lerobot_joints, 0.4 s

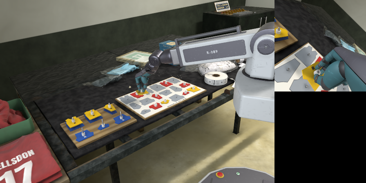R joints 7 76 20 -12 -40 20, 639 -78 85, 0 2 -100, 94 -35 -1, 6, tips 15 37 122, 24 60 122, 6 56 123, -8 29 67, -17 31 59. Torso joints 649. Base. Camera 84 985 662, 43 -79 -44, -89 -45 -8
{"j1.pos": 6.7, "j2.pos": 75.7, "j3.pos": 19.8, "j4.pos": -11.6, "j5.pos": -40.4, "j6.pos": 20.5, "grip.pos": 7, "thumb_x.pos": 15.2, "thumb_y.pos": 36.9, "thumb_z.pos": 121.9, "index_x.pos": 23.8, "index_y.pos": 60.4, "index_z.pos": 122.5, "middle_x.pos": 6.2, "middle_y.pos": 56.4, "middle_z.pos": 123.5, "ring_x.pos": -8.3, "ring_y.pos": 29.0, "ring_z.pos": 66.8, "little_x.pos": -17.5, "little_y.pos": 30.8, "little_z.pos": 59.3, "t1.pos": 648.7, "forward.pos": 0.0, "left.pos": 0.0, "turn_left.pos": 0.0}

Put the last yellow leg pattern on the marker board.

{"j1.pos": 8.2, "j2.pos": 74.4, "j3.pos": 19.2, "j4.pos": -35.1, "j5.pos": -55.5, "j6.pos": 67.9, "grip.pos": 0, "thumb_x.pos": 14.7, "thumb_y.pos": 43.1, "thumb_z.pos": 119.2, "index_x.pos": 23.3, "index_y.pos": 59.0, "index_z.pos": 121.6, "middle_x.pos": 5.9, "middle_y.pos": 50.5, "middle_z.pos": 121.0, "ring_x.pos": -8.7, "ring_y.pos": 29.1, "ring_z.pos": 65.7, "little_x.pos": -16.3, "little_y.pos": 30.8, "little_z.pos": 60.4, "t1.pos": 648.8, "forward.pos": 0.1, "left.pos": -0.1, "turn_left.pos": 0.0}
